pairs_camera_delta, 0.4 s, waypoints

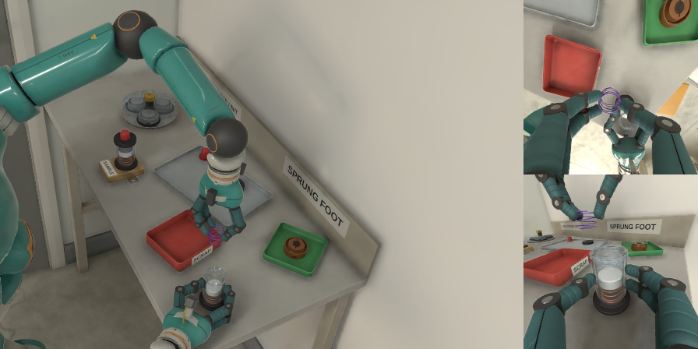R -98 233 1128, 37 -44 82, 91 34 -23, 39, tips 0 -29 145, 12 27 146, -12 27 146. L -90 112 1132, -13 76 64, 86 41 -31, 23, tips 0 21 146, 12 -20 147, -12 -19 146. Base. Camera 942, 13 -76 -63

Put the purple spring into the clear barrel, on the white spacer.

R: position x=+0 y=+0 z=+0 grip=-15 thumb thumb_x=+0 thumb_y=+9 thumb_z=-2 index index_x=+0 index_y=-7 index_z=-2 middle middle_x=+0 middle_y=-7 middle_z=-1 | L: position x=+5 y=+46 z=-52 rotation rx=+0.5 ry=-4.1 rz=-3.8 grip=-15 thumb thumb_x=+0 thumb_y=-8 thumb_z=-3 index index_x=+0 index_y=+9 index_z=-3 middle middle_x=+0 middle_y=+6 middle_z=-2 | base forward=+0 left=+0 turn_left=+0.0
